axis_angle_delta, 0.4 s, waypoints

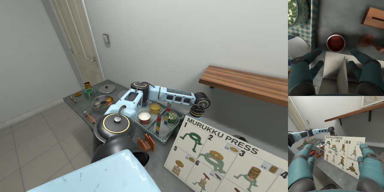R 360 -199 1148, 34 93 -15, 89 -37 -26, 112, tips 19 -66 131, 19 66 131, -19 66 131, -19 -66 131. L 473 289 883, -8 -7 -99, 64 -77 0, 67, tips 18 42 131, 19 -41 131, -19 -41 131, -19 41 131. Base. Head 66 36. Camera 88 80 1401, 32 74 -59, 92 -40 0

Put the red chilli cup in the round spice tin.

right rotation: -0.36 -0.93 -0.01 0.1; index: 0.0 0.0 0.0; middle: 0.0 0.0 0.0; ring: 0.0 0.0 0.0
left position: -0.1 0.0 -4.0; rotation: 0.08 0.99 -0.10 0.2; thumb: 0.0 0.0 0.0; index: 0.0 0.0 0.0; middle: 0.0 0.0 0.0; ring: 0.0 0.0 0.0
base: 0.0 0.0 0.0
head: -0.1 0.0
